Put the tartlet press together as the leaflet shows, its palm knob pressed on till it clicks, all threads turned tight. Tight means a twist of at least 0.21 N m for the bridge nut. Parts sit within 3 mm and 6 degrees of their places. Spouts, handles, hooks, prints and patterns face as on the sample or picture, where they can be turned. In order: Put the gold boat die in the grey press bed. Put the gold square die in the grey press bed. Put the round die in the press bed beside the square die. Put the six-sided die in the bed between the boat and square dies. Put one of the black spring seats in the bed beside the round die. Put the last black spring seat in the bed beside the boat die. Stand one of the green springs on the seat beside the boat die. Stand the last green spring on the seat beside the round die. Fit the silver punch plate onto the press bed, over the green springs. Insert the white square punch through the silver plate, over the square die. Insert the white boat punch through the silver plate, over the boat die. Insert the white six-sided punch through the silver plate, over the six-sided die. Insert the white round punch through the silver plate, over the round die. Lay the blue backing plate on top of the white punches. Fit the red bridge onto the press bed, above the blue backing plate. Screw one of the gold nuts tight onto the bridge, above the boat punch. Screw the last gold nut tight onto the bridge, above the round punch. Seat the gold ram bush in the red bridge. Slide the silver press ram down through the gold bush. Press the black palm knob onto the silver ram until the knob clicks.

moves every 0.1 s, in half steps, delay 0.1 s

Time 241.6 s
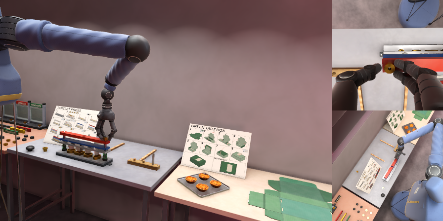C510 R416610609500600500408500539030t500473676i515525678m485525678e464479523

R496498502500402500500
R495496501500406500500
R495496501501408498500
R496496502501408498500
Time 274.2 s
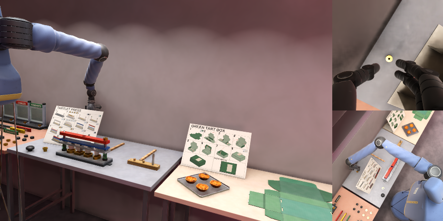C510 R350628748500600499514499401038t500469676i515529678m485529678e386480662

R498548496e490560497
R499520497e498544496
hold
R497496498
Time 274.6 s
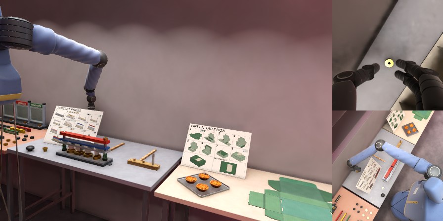C510 R350638747500600500514500401038t500469676i515529678m485529678e384491662

hold
R497500498
R497514498
R495528497
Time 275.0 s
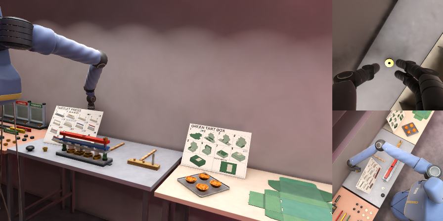C510 R350638747500600500514500401038t500469676i515529678m485529678e385491662

R495536497
R497536498
R498530496
R499518497
